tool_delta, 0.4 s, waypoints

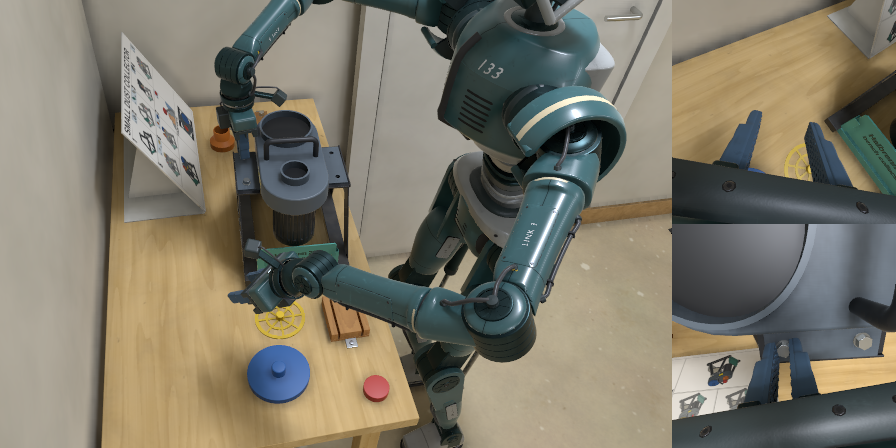R -146 857 1041, 4 100 0, 33 -1 -94, 12. L -109 898 700, -61 69 39, 53 0 85, 45. Base. Camera 1084, 5 72 70, 100 -6 0

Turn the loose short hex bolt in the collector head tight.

R499499501501500597497 L500500500 B500500500
